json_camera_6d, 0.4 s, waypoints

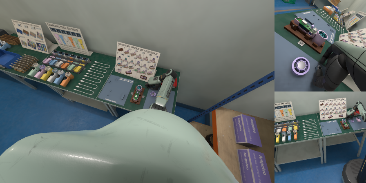R 141 -31 982, 1 50 87, -95 -27 16, 13, tips 22 34 129, 23 79 131, 8 52 89, -13 49 79. Base. Head 19 60. Camera 1649, 0 -50 -87
{"arm": {"position": [0.141, -0.031, 0.982], "rotation": [-0.311, 0.826, -0.470, -0.951, -0.267, 0.159], "gripper": 0.013, "thumb": [0.022, 0.034, 0.129], "index": [0.023, 0.079, 0.131], "middle": [0.008, 0.052, 0.089], "ring": [-0.013, 0.049, 0.079]}, "base": [0.000, 0.000, 0.000], "head": [0.327, 1.047]}

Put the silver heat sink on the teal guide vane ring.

{"arm": {"position": [0.140, -0.031, 0.982], "rotation": [-0.312, 0.822, -0.477, -0.950, -0.273, 0.152], "gripper": 0.006, "thumb": [0.022, 0.039, 0.129], "index": [0.024, 0.074, 0.131], "middle": [0.008, 0.052, 0.089], "ring": [-0.013, 0.049, 0.079]}, "base": [0.000, 0.000, -0.001], "head": [0.324, 1.047]}
